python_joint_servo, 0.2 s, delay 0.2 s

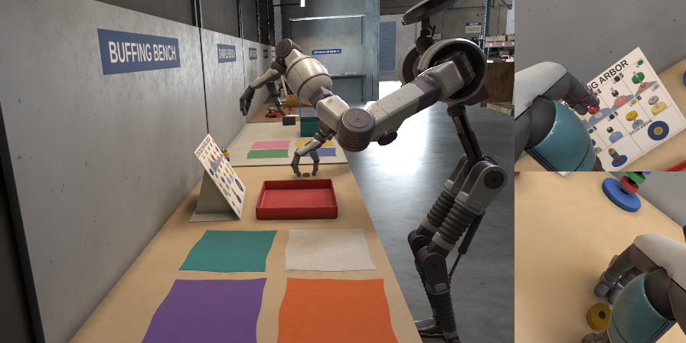R joints 37 43 -34 123 19 -79 46, 606 -199 21, 0 0 -100, 100 0 0, 52, tips 21 22 153, 30 94 155, 6 94 154. L joints 85 32 -39 106 41 -104 42, 776 151 376, 0 0 -100, -100 0 0, 119, tips 22 14 152, 30 -130 154, 6 -130 154. Torso joints 489. Base. Camera 614 2005 586, 10 -96 -24, -99 -9 -5
right.servo_j([0.642, 0.747, -0.585, 2.148, 0.333, -1.387, 0.804])
right.gripper.move(0.052)
right.move_thumb(0.021, 0.022, 0.153)
right.move_index(0.030, 0.094, 0.155)
right.move_middle(0.006, 0.094, 0.154)
left.servo_j([1.475, 0.558, -0.673, 1.843, 0.724, -1.821, 0.736])
left.gripper.move(0.119)
left.move_thumb(0.022, 0.014, 0.152)
left.move_index(0.030, -0.130, 0.154)
left.move_middle(0.006, -0.130, 0.154)
torso.move(0.489)
base.move(0.000, 0.000, 0.000)

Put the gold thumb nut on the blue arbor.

right.gripper.move(0.029)
right.move_thumb(0.021, 0.035, 0.153)
right.move_index(0.030, 0.081, 0.155)
right.move_middle(0.006, 0.083, 0.154)
